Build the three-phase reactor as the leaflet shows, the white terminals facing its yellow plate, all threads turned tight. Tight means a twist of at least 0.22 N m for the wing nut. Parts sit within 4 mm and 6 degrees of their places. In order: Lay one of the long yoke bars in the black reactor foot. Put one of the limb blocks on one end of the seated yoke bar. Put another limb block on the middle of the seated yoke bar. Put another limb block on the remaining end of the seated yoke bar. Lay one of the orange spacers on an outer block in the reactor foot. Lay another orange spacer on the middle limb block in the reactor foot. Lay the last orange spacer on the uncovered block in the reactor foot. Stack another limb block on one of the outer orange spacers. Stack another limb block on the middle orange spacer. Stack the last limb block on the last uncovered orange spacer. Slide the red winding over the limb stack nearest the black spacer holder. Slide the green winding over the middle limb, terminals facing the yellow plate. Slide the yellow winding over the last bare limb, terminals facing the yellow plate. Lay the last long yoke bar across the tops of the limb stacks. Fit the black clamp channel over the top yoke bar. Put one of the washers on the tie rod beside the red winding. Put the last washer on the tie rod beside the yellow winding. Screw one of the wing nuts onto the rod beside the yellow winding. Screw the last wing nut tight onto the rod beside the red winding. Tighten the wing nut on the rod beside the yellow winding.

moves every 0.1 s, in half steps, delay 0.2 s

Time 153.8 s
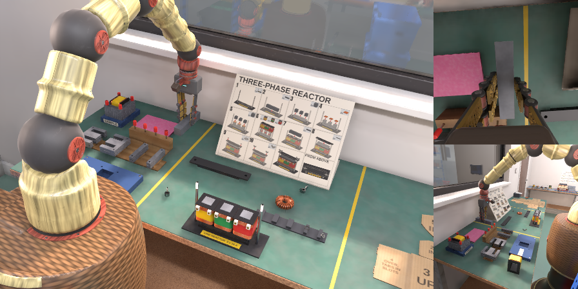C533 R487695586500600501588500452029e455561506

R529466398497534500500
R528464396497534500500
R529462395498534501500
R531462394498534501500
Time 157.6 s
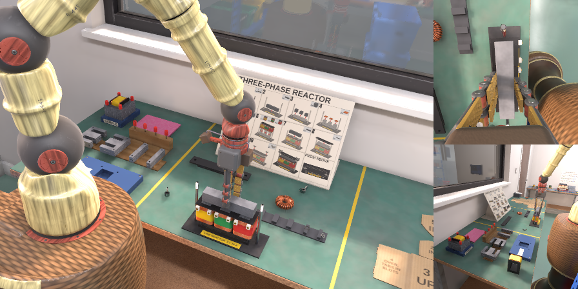C533 R520682462499600499458499409029e460531440

hold
hold
R496496498
R493500498502502499500
R493502498
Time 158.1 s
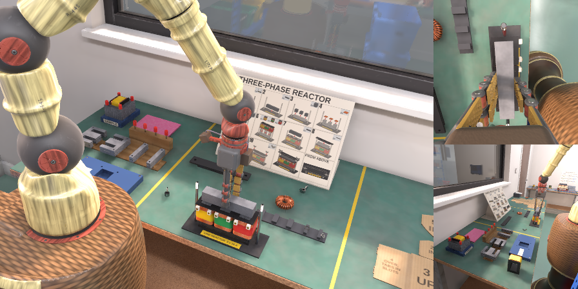C533 R520682463499600499458499409029e460530440

R497498500
R499494498
hold
hold
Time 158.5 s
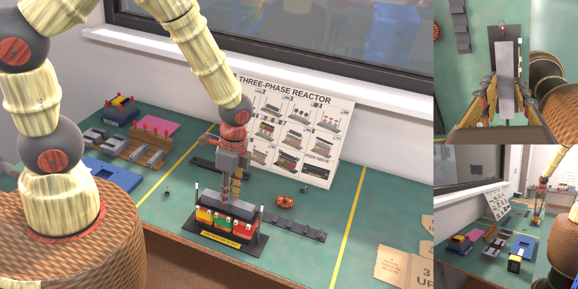C533 R519684463500600500457500410029e460531440

R497498500500500500512
hold
hold
hold
hold
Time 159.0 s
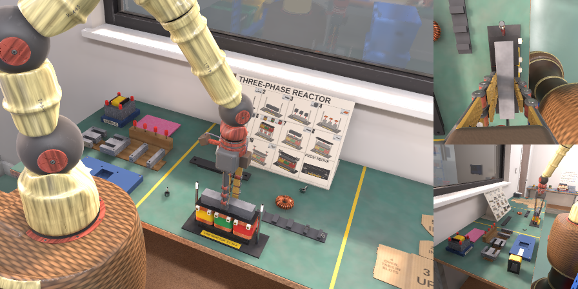C533 R519684463500600500457500410029e461531441

hold
R496498498
hold
hold
hold
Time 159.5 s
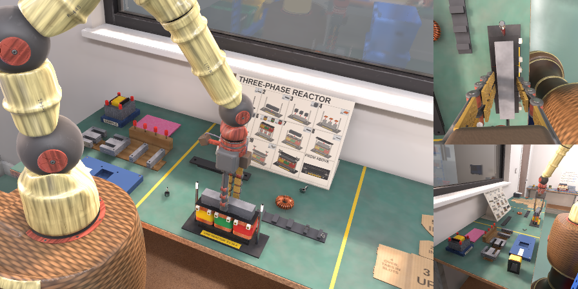C533 R519684463500600500457500410042e461531440

R497482500
R497464500
R498438507
R495428519500498500503
R494454553
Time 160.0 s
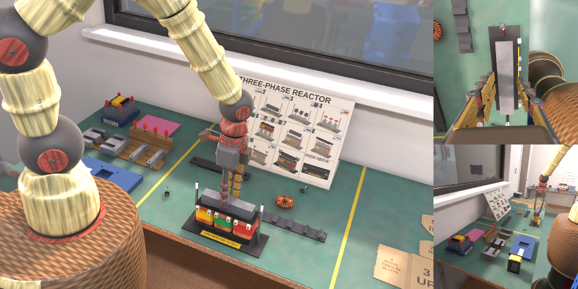C533 R519680463500600500457500410042e459530440

R493496585500500500504
R491528601
R491538601501500502505
R490540597503498500500
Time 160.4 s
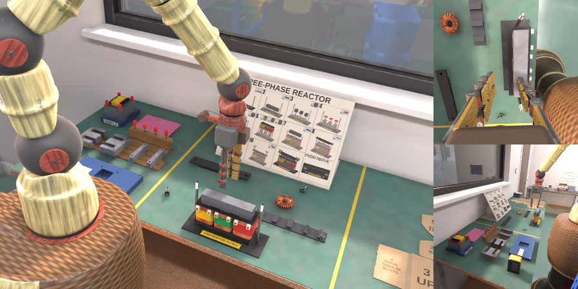C533 R518674475500600499457500410042e455527442

R489538596
R489538596
R490540597503500500503
R491540599
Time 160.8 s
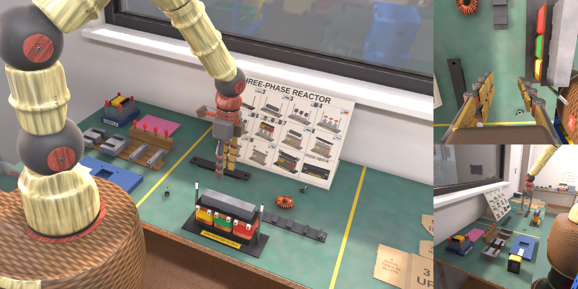C533 R517682496500600499458499409047e461533454

R491540599
R491540599
R490540597502498499503
R490538594
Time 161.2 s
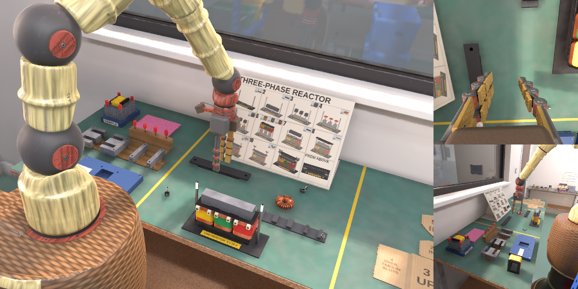C533 R516691516500600499458499409050e466541467

R491536586
R494532561
R496526531
R497514510
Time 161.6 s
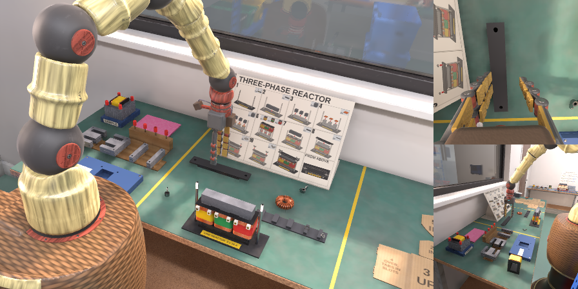C533 R514699535500600498459499409053e469550481

hold
R500498500503500500500
hold
hold
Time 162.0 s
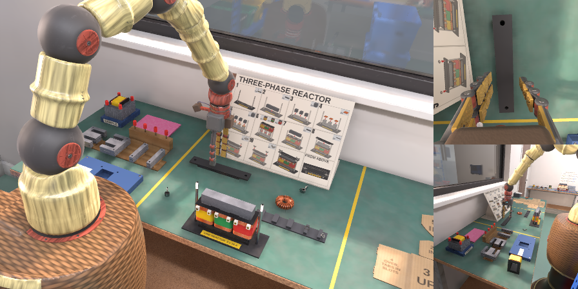C533 R514702538500600499459500409053e470554484

hold
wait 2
R499496496
hold
R500498497
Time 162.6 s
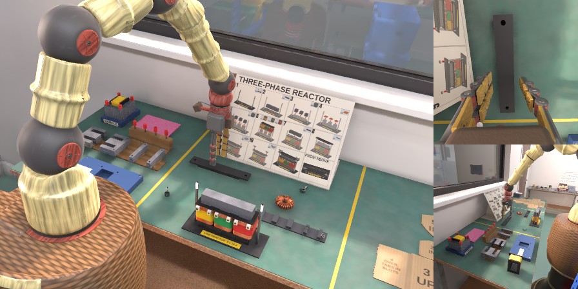C533 R514702538500600500459500409053e470554484

hold
hold
hold
R500504497
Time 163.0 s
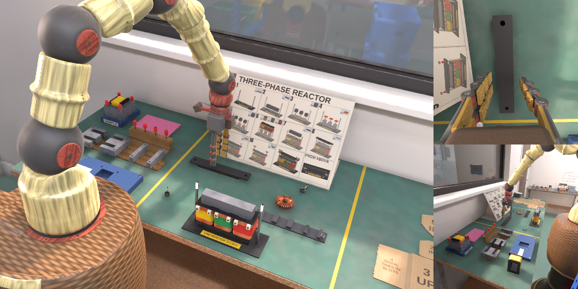C533 R514703538500600500459500409053e470554484

R500512497500500500497
R502528499
R502536499500500500496
R500534497
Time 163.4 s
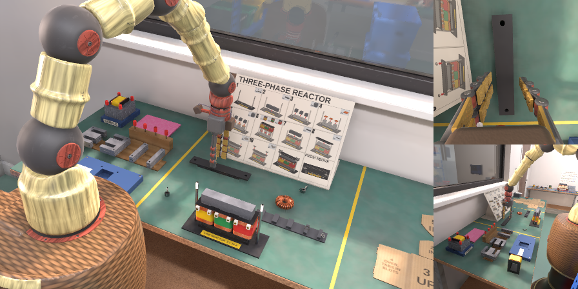C533 R514705538500600500459500409053e471555485

R499520498
R499506498
hold
hold
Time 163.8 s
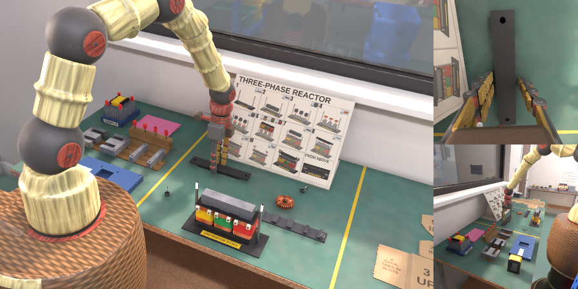C533 R515711538500600500459500409049e473559487

R500496500502500499460
R500498500500500500460
R499498498500500500460
hold
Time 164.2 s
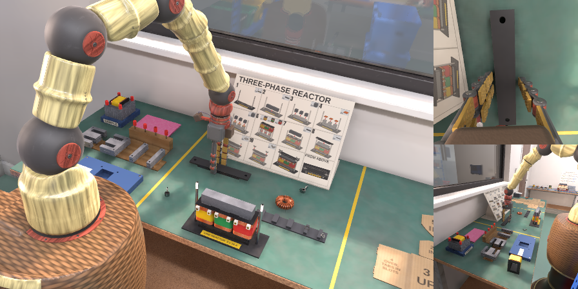C533 R515711538500600500459500409049e473559487

hold
R499496498500500500460
R499496498500500500460
hold
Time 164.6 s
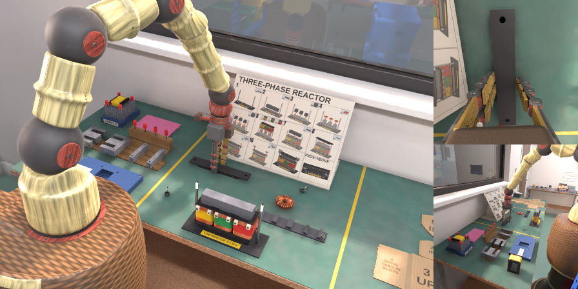C533 R515711538500600500459500409037e473560487

hold
hold
hold
hold
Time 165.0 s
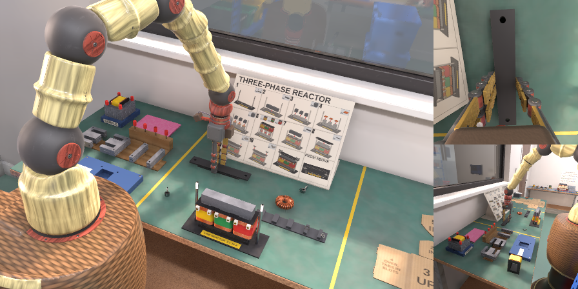C533 R515711538500600500459500409037e473560487

R499482498
R501464494
R503440478
R500424452
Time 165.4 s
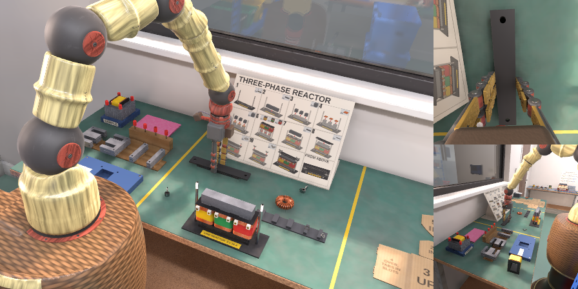C533 R514710538500600500459500409037e473559487

R501426428
R503436411
R504446402
R504446402
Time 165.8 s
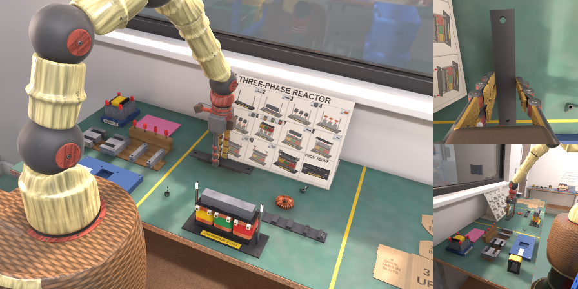C533 R515697527500600501459501409037e469548478

R503446404
R503446404
R503448401
R503448401497502500500
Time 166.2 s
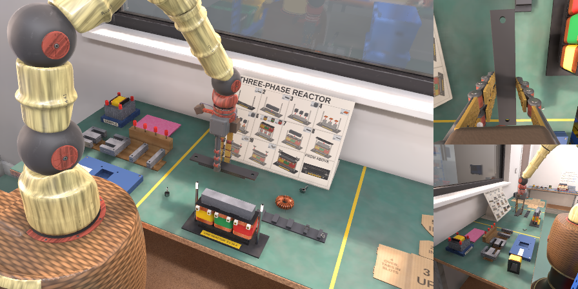C533 R515686507500600501459501409037e465538463

R503446401
R503446404
R504446402
R503452404
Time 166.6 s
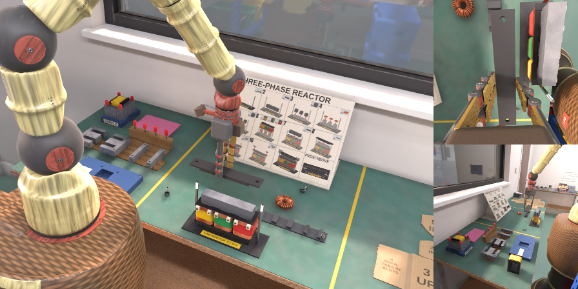C533 R516676486500600501458501409037e458530450

R503470411
R501490423496500501500
R500510454
R500520484
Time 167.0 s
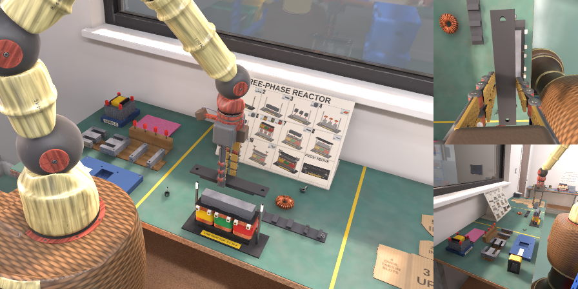C533 R517669467500600501458501409037e451525439

R499516498
hold
R499494498
hold
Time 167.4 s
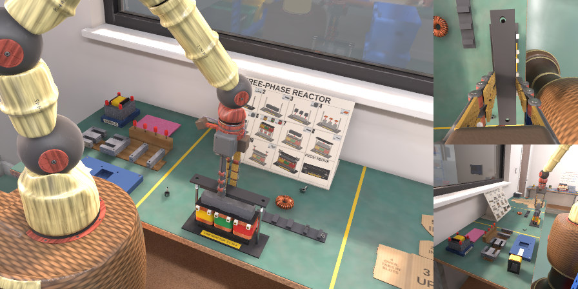C533 R517673464499600499458499409037e453526438

hold
hold
hold
hold
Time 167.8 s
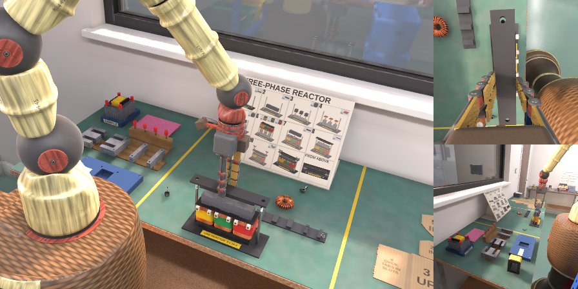C533 R517673464499600499458499409037e453526438

hold
R496494501
hold
hold
hold
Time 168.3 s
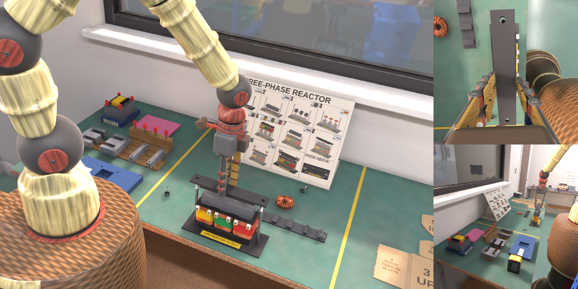C533 R517673464499600499458499409037e453526438

R499502498502500499500
R498508497
R496508498502502499500
R497504500
R497500500
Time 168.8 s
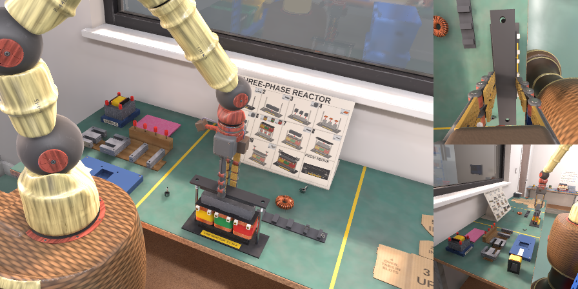C533 R517675464499600500458500409037e454526438

hold
hold
R498502497
R498510497
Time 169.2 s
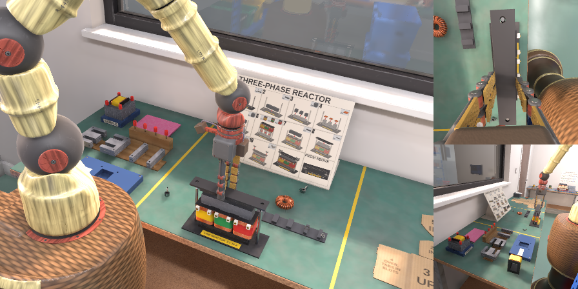C533 R517676464500600500457500410037e454527439

R497512500
R497508500
R497506500
R498504497
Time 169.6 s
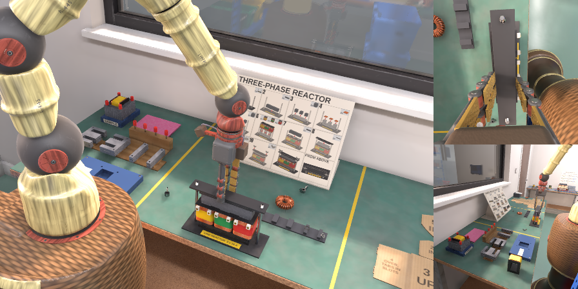C533 R517679464500600500457500410037e456528439

hold
R497496500
hold
hold
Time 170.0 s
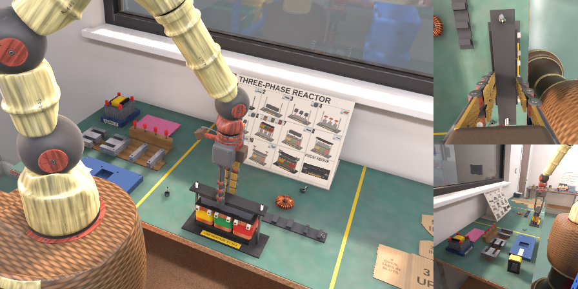C533 R517680464500600500457500410037e457529440

R497498500
R497502500
R497502500
hold
hold
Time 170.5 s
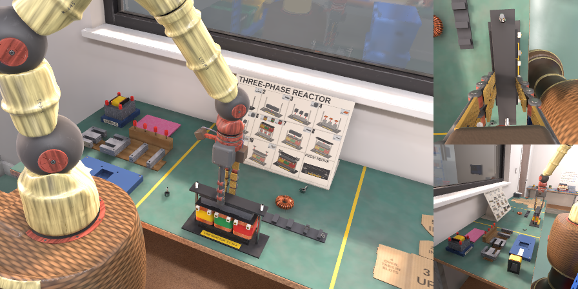C533 R517681464499600501457500410037e458529440

R499500498
Re497512500
hold
hold
hold
